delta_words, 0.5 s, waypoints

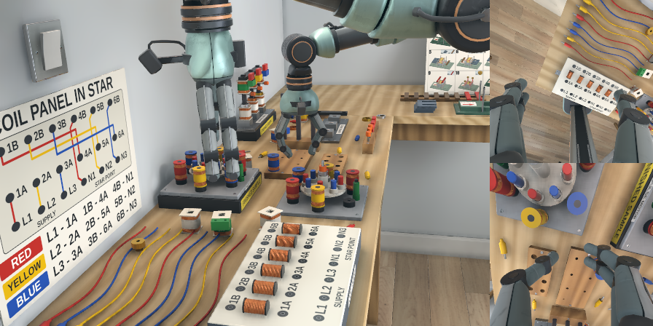R 110 403 1253, -1 100 -1, -100 -1 -2, 38, tips 0 -28 145, 12 27 147, -12 27 147. L -46 207 664, 0 100 0, -13 0 99, 126, tips 0 75 145, 12 -74 147, -12 -74 147. Base. Camera 1288, -2 32 95, 100 5 0

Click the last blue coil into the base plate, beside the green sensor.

R left 53 down 9 away 50 tipaway 1 ccw 19 close 1t500500500i500501500m500500500 L right 0 B500500500
